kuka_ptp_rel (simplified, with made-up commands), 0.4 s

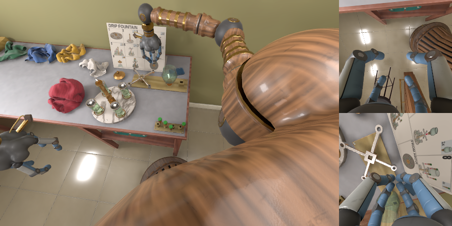R joints 49 81 -90 83 -99 89 -41, 772 -348 996, 0 -1 -100, -26 -97 0, 11, tips 0 -15 178, 15 0 179, 0 16 179, -16 0 179. L joints 81 92 -96 137 -93 84 -34, 460 360 1050, 0 0 -100, 0 -100 0, 90, tips 0 55 179, 55 0 179, 0 -55 179, -55 0 179. Torso joints 384. Base. Camera 90 -35 1609, 39 -26 -89, -55 -83 0

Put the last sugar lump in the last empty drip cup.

R: PTP_REL {A1 -8.59, A2 0.12, A3 1.56, A4 -2.18, A5 -0.02, A6 1.29, A7 12.55}
R: GRIP(0.0)
L: PTP_REL {A1 0.04, A2 0.11, A3 0.21, A4 0.06, A5 0.21, A6 0.06, A7 0.01}
L: GRIP(89.7)
SET_torso({t1 -1.5})
